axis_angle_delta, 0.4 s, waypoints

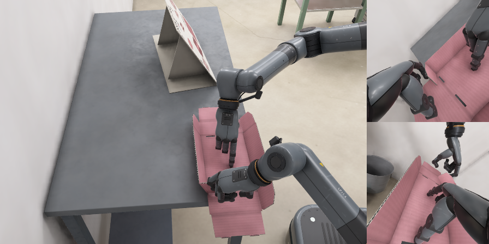R 575 -5 14, 1 1 -100, 8 100 1, 70, tips 14 -13 122, 29 104 124, 6 44 73, -13 40 66. L 574 185 48, 1 0 -100, -100 1 -1, 29, tips 17 -15 108, 27 -77 109, 6 -44 75, -13 -40 67. Base. Camera 628 674 845, 9 -68 -72, -99 -10 -3

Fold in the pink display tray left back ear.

right position: -0.1 -0.2 -1.4; rotation: 0.06 0.64 -0.76 1.0; gripper: 5.5; thumb: 0.3 0.3 0.1; index: 0.0 -0.3 0.1; middle: 0.0 0.0 -0.1; ring: 0.0 0.0 -0.1
left position: 1.4 -3.9 0.2; rotation: 0.02 0.85 -0.53 0.4; gripper: 2.9; thumb: 0.0 0.0 0.0; index: 0.0 0.0 0.0; middle: 0.0 0.0 0.0; ring: 0.0 0.0 0.0
base: 0.0 0.0 0.0
